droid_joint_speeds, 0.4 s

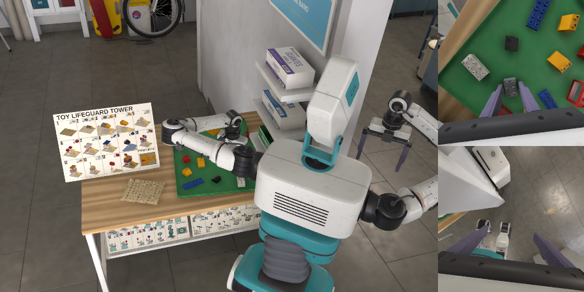R joints 107 42 -65 116 -61 115 -97, 330 -174 303, 0 0 -100, 0 -100 0, 128. L joints 73 88 -85 117 -96 79 -150, 346 418 24, 0 0 -100, 1 100 0, 42. Torso joints 262. Base. Camera -895 -132 1246, 69 34 -64, 46 -89 2

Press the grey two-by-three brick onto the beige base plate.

[0.00, 0.00, 0.00, 0.00, 0.00, 0.00, 0.00, 0.00, 0.00, 0.00, 0.00, 0.00, 0.00, 0.00, 0.00, 1.00, 0.000, 0.000, 0.000, 0.000]
